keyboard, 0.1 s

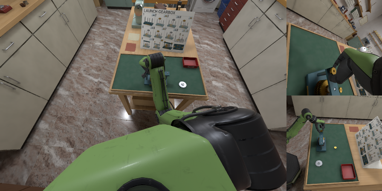R 25 513 450, 23 96 19, -62 0 79, 15, tips 16 26 124, 15 68 126, 6 45 64, -10 41 57. Base. Camera 639, 0 89 45, 100 0 0

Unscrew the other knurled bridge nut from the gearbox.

> k2 e10 j7 z3 middle 0 0 4 ring 0 -1 4
